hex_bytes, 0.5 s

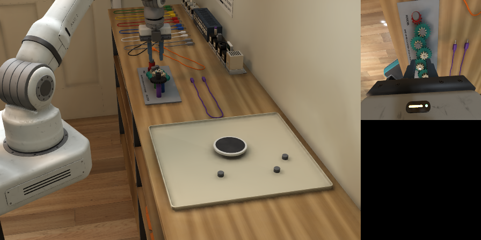R -97 722 1742, 0 100 1, 99 0 17, 28. Base. Camera 837, 0 49 87, 100 1 0

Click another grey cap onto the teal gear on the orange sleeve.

2238F96CB7FB80281BBEE800800800
